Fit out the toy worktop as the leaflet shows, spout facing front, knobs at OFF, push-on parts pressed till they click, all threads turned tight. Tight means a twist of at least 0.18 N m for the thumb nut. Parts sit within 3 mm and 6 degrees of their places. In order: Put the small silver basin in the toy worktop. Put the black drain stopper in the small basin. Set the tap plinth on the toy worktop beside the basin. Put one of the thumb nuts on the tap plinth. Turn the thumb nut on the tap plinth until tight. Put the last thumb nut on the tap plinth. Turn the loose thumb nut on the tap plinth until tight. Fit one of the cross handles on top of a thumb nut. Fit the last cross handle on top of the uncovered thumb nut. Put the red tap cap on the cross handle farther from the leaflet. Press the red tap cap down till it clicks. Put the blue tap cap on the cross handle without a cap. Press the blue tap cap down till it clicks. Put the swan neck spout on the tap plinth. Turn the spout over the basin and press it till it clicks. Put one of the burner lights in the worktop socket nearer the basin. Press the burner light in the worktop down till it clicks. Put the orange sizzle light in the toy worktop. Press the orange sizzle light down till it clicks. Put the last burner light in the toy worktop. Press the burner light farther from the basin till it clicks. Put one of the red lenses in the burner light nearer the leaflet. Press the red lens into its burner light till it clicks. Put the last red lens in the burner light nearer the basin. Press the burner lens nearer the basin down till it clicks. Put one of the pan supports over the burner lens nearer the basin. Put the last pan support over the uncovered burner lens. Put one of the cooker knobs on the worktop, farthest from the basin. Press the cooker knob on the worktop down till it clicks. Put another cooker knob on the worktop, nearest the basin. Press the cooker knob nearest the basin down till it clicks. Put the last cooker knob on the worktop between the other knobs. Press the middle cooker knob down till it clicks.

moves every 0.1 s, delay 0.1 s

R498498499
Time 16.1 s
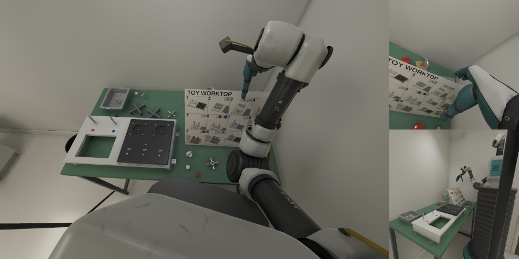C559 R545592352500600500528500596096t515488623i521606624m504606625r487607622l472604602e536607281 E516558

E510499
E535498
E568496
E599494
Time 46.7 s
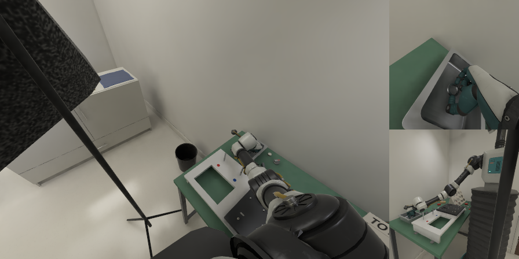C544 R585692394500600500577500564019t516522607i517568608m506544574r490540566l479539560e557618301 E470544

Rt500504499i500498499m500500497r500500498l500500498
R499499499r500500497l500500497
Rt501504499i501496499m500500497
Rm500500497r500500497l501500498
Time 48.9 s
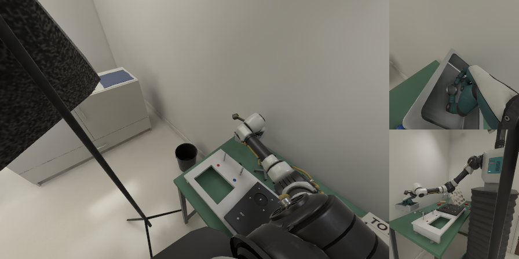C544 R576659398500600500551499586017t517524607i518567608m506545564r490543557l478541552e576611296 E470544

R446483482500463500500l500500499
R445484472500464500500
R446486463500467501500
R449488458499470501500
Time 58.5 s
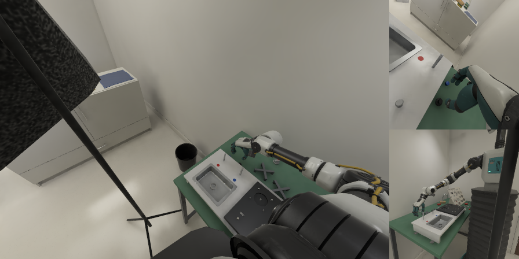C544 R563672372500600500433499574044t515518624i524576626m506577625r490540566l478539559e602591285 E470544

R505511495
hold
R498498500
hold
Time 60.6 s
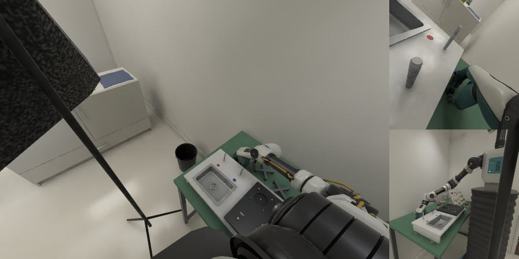C544 R564687370500600500433500574021t516530623i524565625m506567624r490540565l479539559e594605281 E470544

Rt499500501i500498501
Rt500499502i501498501m500497501
Rt500503501i500495500m500495500
Rt500504500i500495500m500495500
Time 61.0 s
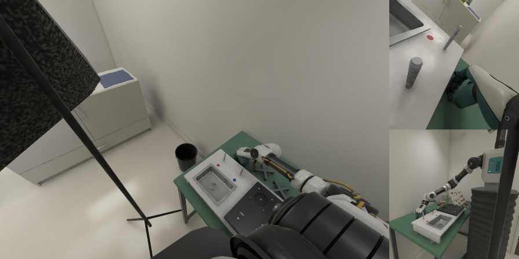C544 R564687370500600500433500574015t515532624i524561626m506562625r490540566l478539560e594605281 E470544

Rt500505500i500494500m500495500
Ri500494500m500495500
Rt500501500i500499500m500494500
Rt500503499i500497499m500499499
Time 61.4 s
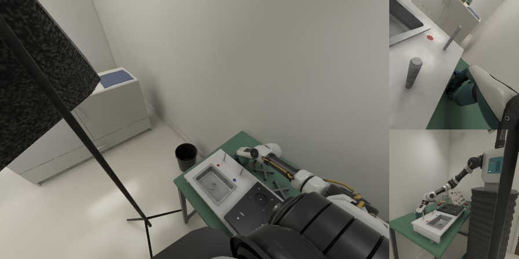C544 R564686370500600500433500574007t515534625i524556626m506557626r490540566l478539560e594605281 E470544

Rt501509497i499496498m500498498r500500499l501500499
Rt501514496i499494498m500497498r500500497l501500497
Rt501515496i498494498m500495498
R498497500t501510497i499496498m500496498r500500497l501500497
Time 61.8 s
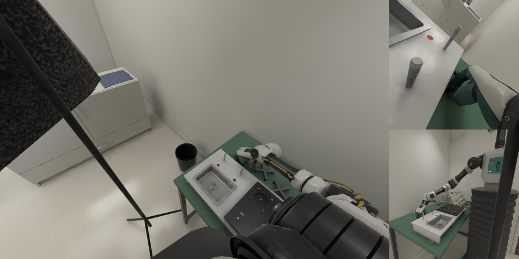C544 R565686370500600500433500574006t515536625i524555626m506557625r490540564l479539558e594605281 E470544

R498494500t501510497i498494498m500495498r500500497l501501497
R496490503502501500500r500500497
R492488509505502501500t501511496r500500497l500500498
R487488514509503501500r500500497l500500498
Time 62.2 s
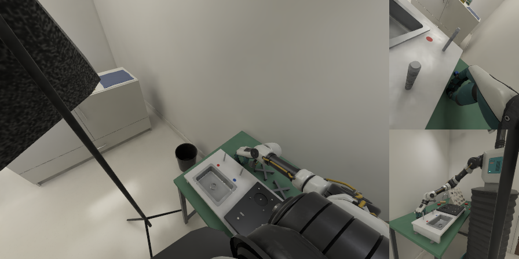C544 R564685371500600501433499575005t515536625i524555626m506557626r490540561l479540555e595604281 E470544

R484487517511503502500
R482486517512503502500r500501498l500501498
R482484517512503502500
R481483516511503503500m499494497r499501498
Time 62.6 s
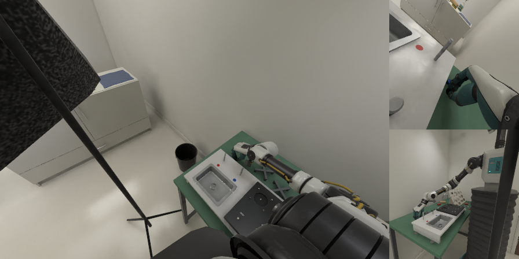C544 R558680378498599516436487576005t515537624i524555626m506557626r491540558l479540553e592607280 E470544

R480482515511502504500r499501499l500501499
R479480514512501504500
R479479513512501505500r500501499l500501499
R478476512512501506500
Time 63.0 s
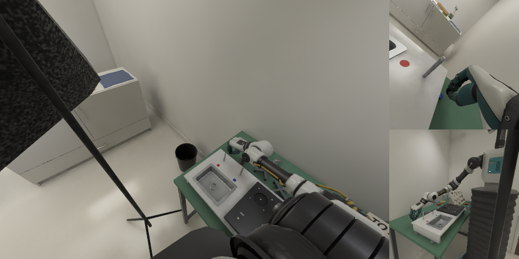C544 R551673385494595530439472575005t515537624i524555626m505557625r490541557l478541552e590611279 E470544

R477475511512501507500
R476474510513500508500t501511497r500502499
R476473509514499509500
R474468508515499512500
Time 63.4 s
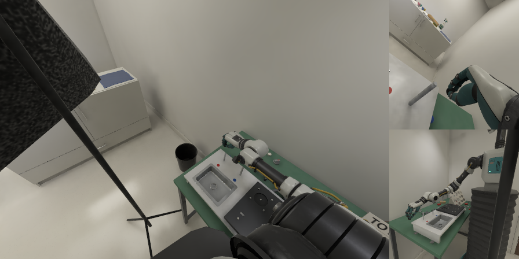C544 R542664390485588546444455569005t515537624i524555626m505557625r490543556l478541551e587614278 E470544

R472462507517498514500
R470455505519498517500
R471449503522498519500i499493497
R473447499522498519500
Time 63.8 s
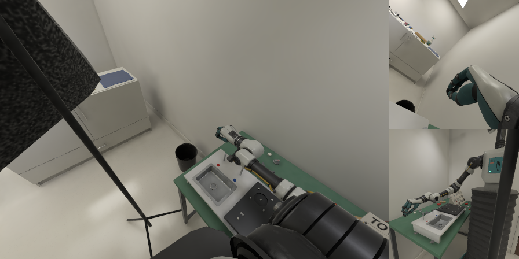C544 R531648394468570564453430554004t515537625i524555626m505557625r490543556l478541551e583617277 E470544

R477449495520499518500
R478453491518498516500t501512496i498495498
R474457483515496513500
R467466476511494508500
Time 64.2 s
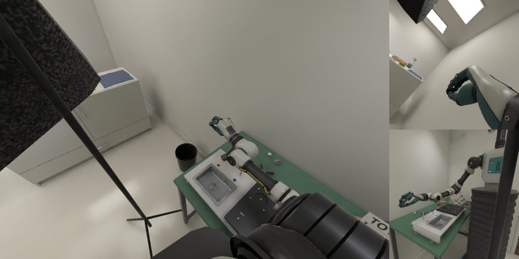C544 R521629393453542578471410532004t515537624i524554625m505557625r490543556l478542551e580620275 E470544

R466493472499494501500
R471522473488496494500
R481533479483498492500e491509483
R490526485486499493500e494506488
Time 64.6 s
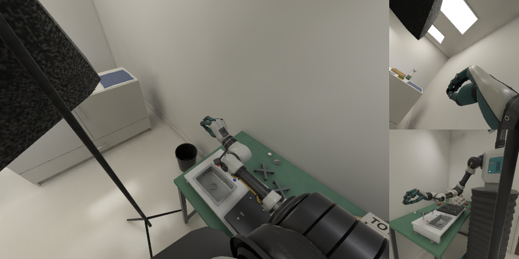C544 R509630383449545573469411533004t515537624i524555625m505557625r490543556l478541551e575625268 E470544

R496520490489500494500e498502492
R497520491490500495500
R496520490489500495500
R494528482485500493500
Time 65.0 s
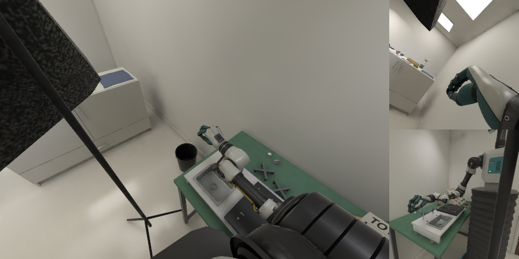C544 R508639379453560565463420547004t515537624i524555625m505557625r490543556l478542551e573626265 E470544

R493537473480501489500
R495538460477503486500
R499531452478507484500
R510521448480513483500
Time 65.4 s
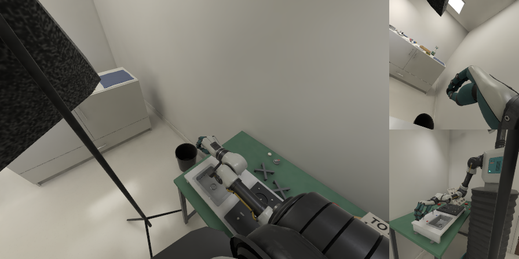C544 R506654367465581547454441566004t515537624i524555625m505557625r490543556l478542551e570629255 E470544

R519512451483519484500
R523510461486519488500
R520514470487515492500
R516520478488511496500
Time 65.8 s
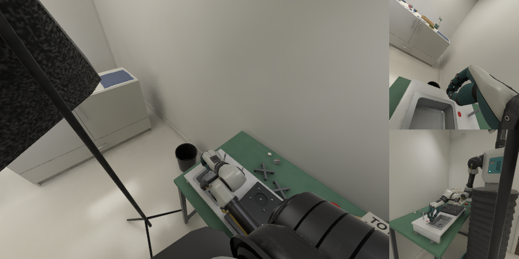C544 R515660349490594533463466586004t515537624i524555625m505557625r490543556l478541551e564630241 E470544

R513522480488509497500
R511523480488508498500
R510522480489508498500
R509519483491507499500
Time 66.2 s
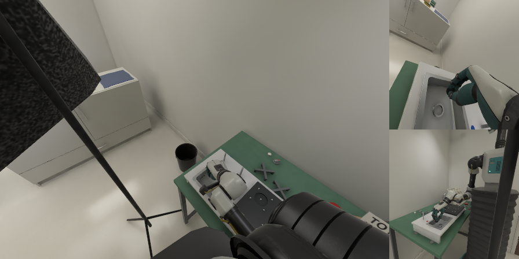C544 R520669340496598519473481594004t515537624i524555625m505557625r490543556l478541551e563630236 E470544

R506514486493505499500
R503508492495502499500
hold
hold
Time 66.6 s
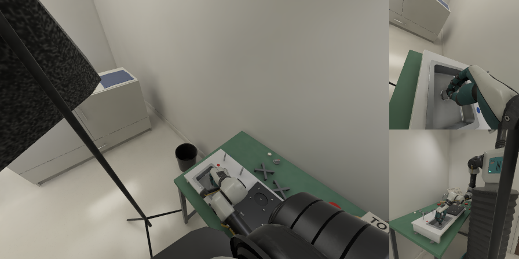C544 R523675335498599510479490597004t515537624i524555625m505557625r490543556l478541551e563629234 E470544

hold
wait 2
R499499501
hold
hold
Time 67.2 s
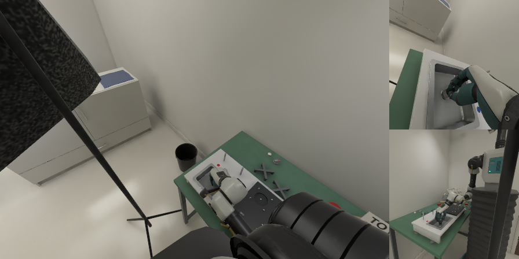C544 R523675335498599510478490597004t515537624i524555625m505557625r490543556l478541551e563629235 E470544

R498499501
hold
hold
R500501499500501501500
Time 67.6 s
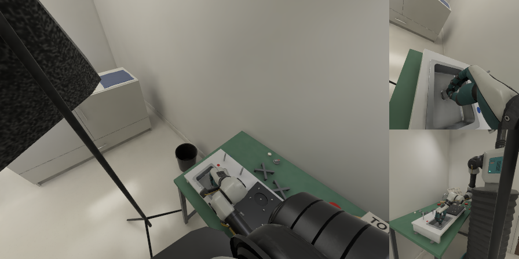C544 R523675335498599510478490597004t515537624i524555625m505557625r490543556l478541551e563629235 E470544

R500504498
R500506498
R499507500
R499506501t500511496m500493497
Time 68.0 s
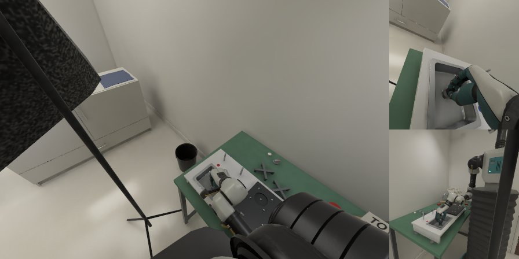C544 R523676335497599510479490597004t515537624i524555625m505557625r490543556l478541551e563629234 E470544

R498504501
R498503501
R498503501
R499503501
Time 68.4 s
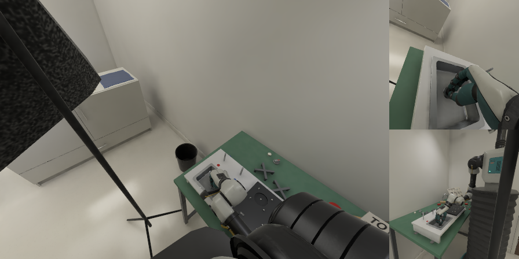C544 R523678335497599510479490597004t514537624i524555625m505557625r490543556l478541551e563629234 E470544

R499503500
hold
R499501500
hold
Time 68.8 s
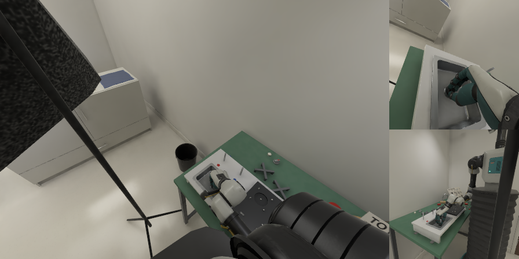C544 R523679335497599510479489597004t514537624i524555625m505557625r490543556l478541551e562629234 E470544

hold
R499500500t500508498i499496499m500495498
R499499500t500503499i500499499m500498499
R499498500t500499500i500501500m500501500
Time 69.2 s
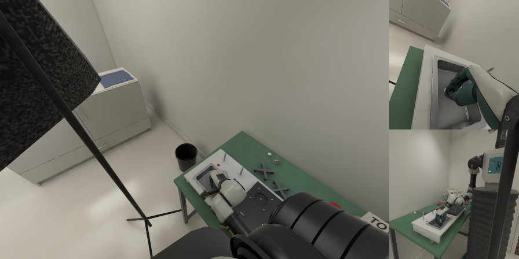C544 R523679335497599510479490597005t514537624i524555625m505557625r490543556l478541551e563629234 E470544

R499497500t500497500i500503500m500503500
R499490500t500495500i500505500m500505500
R498483503t500486500i500516500m500515500r500498504l500500503
R497485516495500498500t501488500i500514500m501512500l500499503
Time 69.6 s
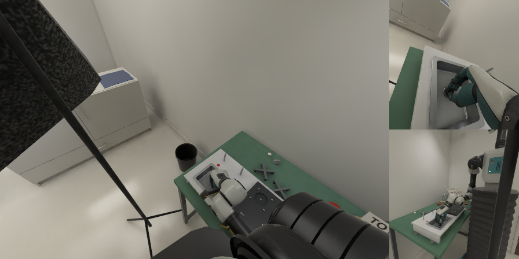C544 R523676335497599510479490597017t514531624i524561625m505564626r490543556l478541551e563629234 E470544

R496492527490500497500t501492500i500510500m501507500r500498507l501498506
R496499524491500497500r500500504l500499503
R497502512495500499500r500500502l500500503
R498505501r500500502l500500502
